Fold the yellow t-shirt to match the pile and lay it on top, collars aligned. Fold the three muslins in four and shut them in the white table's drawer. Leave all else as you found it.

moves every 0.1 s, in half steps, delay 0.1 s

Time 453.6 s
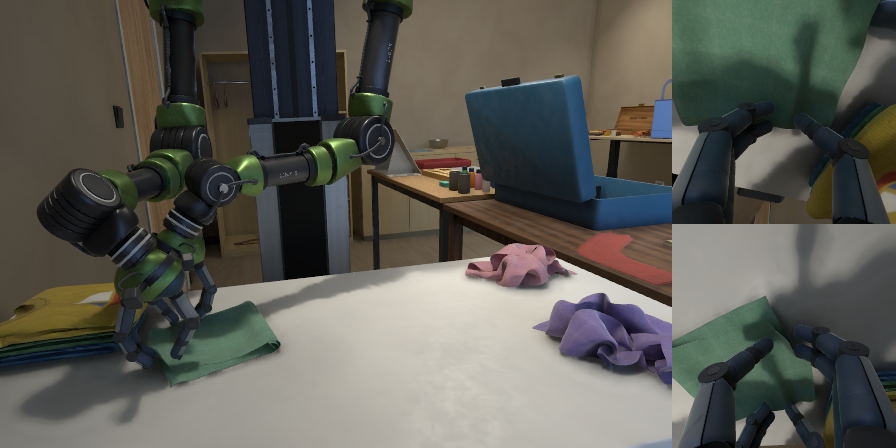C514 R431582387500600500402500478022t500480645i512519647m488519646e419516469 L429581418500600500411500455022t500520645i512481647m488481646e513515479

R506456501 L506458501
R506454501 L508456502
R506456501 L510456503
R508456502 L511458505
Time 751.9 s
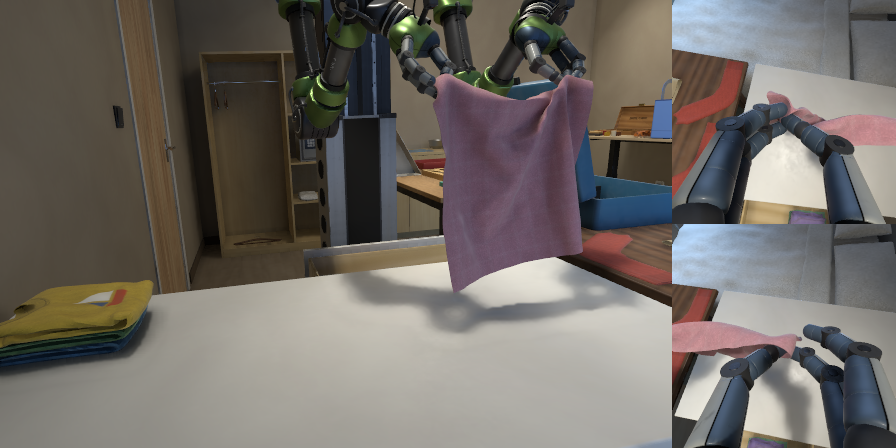C514 R541491425526571435409495458001t500500644i512529647m488506647e485502520 L598491440517574435404498473000t500506644i512495646m488498647e588500549

hold
hold
hold
hold
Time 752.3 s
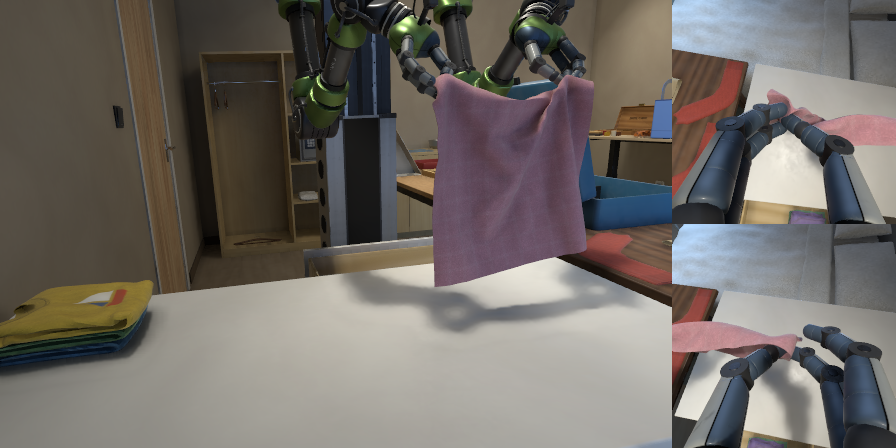C514 R541491425526571435409495458001t500500644i512529647m488506647e485502520 L598491440517574435404498473000t500506644i512495646m488498647e588500549

hold
hold
hold
hold
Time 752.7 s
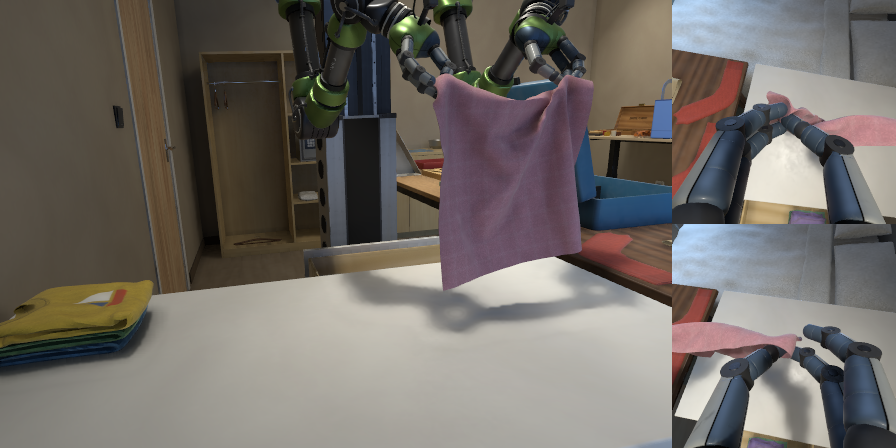C514 R541491425526571435409495458001t500500644i512529647m488506647e485502520 L598491440517574435404498473000t500506644i512495646m488498647e588500549

hold
hold
hold
hold
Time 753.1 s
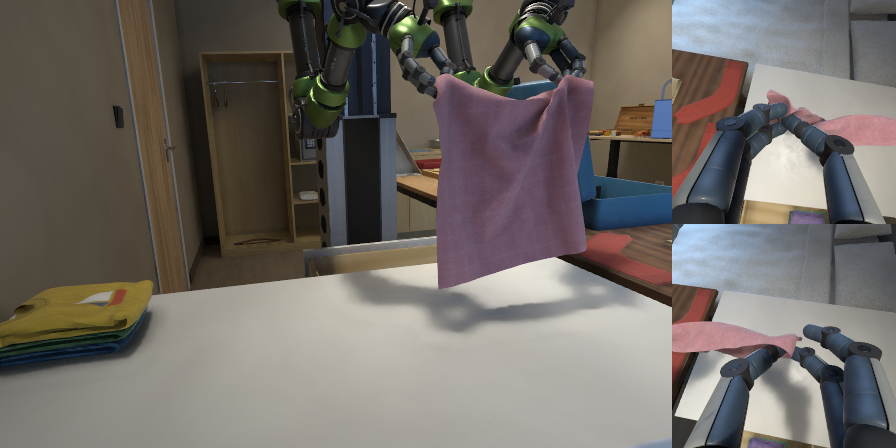C514 R541491425526571435409495458001t500500644i512529647m488506647e485502520 L598491440517574435404498473000t500506644i512495646m488498647e588500549

hold
hold
hold
hold
